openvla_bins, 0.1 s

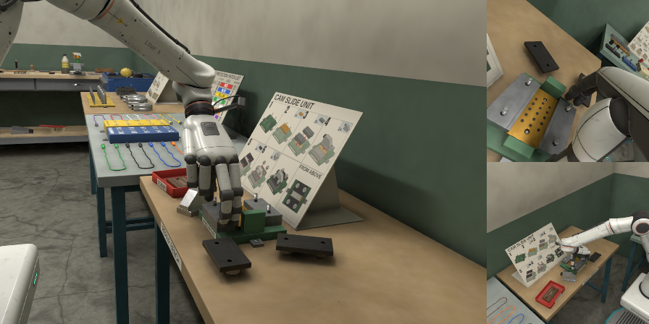R -54 92 908, -4 96 27, 37 26 -89, 118, tips 21 -3 177, 33 136 178, 9 136 178, -14 58 90, -30 54 82. Base. Camera 389, 4 -96 -26

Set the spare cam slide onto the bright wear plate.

128 125 127 128 128 128 200 128 133 128 128 124 128 128 124 128 128 128 128 128 128 128 128 128 128
